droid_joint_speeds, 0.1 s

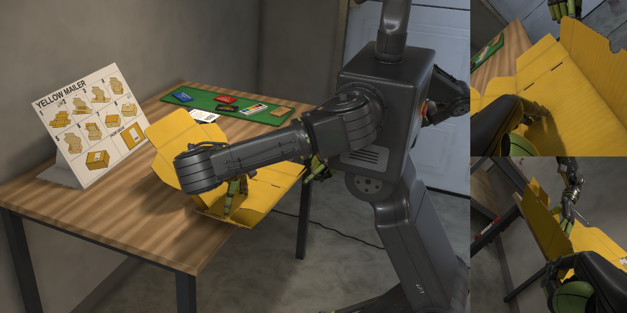R joints -53 45 1 116 134 -25 -127, 226 -226 786, 44 29 -85, 45 74 49, 0, tips 33 78 94, 29 106 124, 6 40 64, -10 38 58, -22 38 54. L joints 71 36 -106 100 -91 33 149, 384 34 817, 0 -1 -100, -2 100 -1, 96, tips 15 12 123, 21 -105 125, 4 -107 125, -13 -107 122, -28 -102 103. Torso joints 464. Base. Camera -176 1158 1655, 39 -78 -48, -89 -45 1

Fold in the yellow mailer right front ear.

[0.01, 0.00, 0.00, 0.00, 0.00, 0.00, 0.00, 1.00, 0.000, 0.000, 0.000, 0.000, 0.000, 0.000, 0.000, 0.000, 0.000, 0.000, 0.000, 0.000, 0.000, 0.000, 0.000, -0.06, -0.03, 0.00, -0.08, 0.01, -0.03, -0.07, 0.00, 0.000, 0.000, 0.000, 0.000, 0.000, 0.000, 0.000, 0.000, 0.000, 0.000, 0.000, 0.000, 0.000, 0.000, 0.000, 0.000, 0.000, 0.000, 0.00]
